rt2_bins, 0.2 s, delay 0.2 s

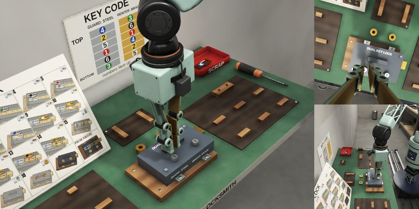R 827 197 110, -1 -1 -100, -42 -91 1, 13. Base. Camera 619 887 750, 26 -77 -59, -96 -26 -8

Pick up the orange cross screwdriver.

0 129 138 123 127 129 144 236 128 128 128
